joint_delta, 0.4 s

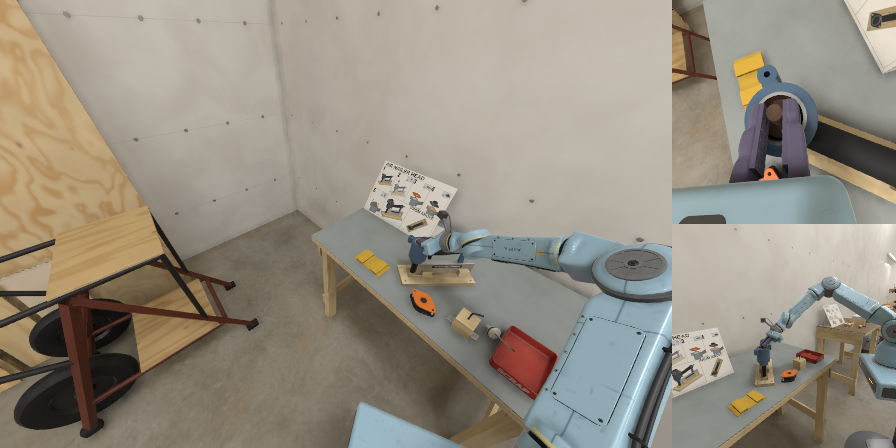R joints 31 56 49 97 52 12 62, 706 114 1015, 52 65 -55, 78 -63 0, 14. Torso joints 583. Camera 20 214 1582, 73 27 -63, 34 -94 0

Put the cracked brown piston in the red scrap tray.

R496484492500499512508487
